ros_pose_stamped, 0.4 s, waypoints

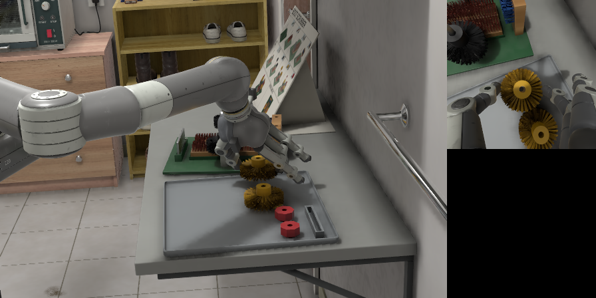R 579 314 63, 4 51 -86, 100 -2 3, 80, tips 0 -52 176, 30 106 172, 0 51 178, -30 104 172. Camera 1124 -1166 690, -37 86 -35, 93 37 -5
pose: {position: {x: 0.5790, y: 0.3141, z: 0.0628}, orientation: {x: -0.685, y: -0.679, z: -0.200, w: 0.175}}
gripper: {position: 0.0798}
thumb: {thumb_x: 0.0000, thumb_y: -0.0524, thumb_z: 0.1757}
index: {index_x: 0.0303, index_y: 0.1056, index_z: 0.1717}
middle: {middle_x: 0.0000, middle_y: 0.0507, middle_z: 0.1778}
ring: {ring_x: -0.0303, ring_y: 0.1044, ring_z: 0.1718}

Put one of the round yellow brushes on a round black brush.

pose: {position: {x: 0.5659, y: 0.3333, z: 0.1493}, orientation: {x: -0.709, y: -0.654, z: -0.203, w: 0.167}}
gripper: {position: 0.0650}
thumb: {thumb_x: 0.0000, thumb_y: -0.0339, thumb_z: 0.1737}
index: {index_x: 0.0303, index_y: 0.1001, index_z: 0.1746}
middle: {middle_x: 0.0000, middle_y: 0.0241, middle_z: 0.1738}
ring: {ring_x: -0.0303, ring_y: 0.0958, ring_z: 0.1754}
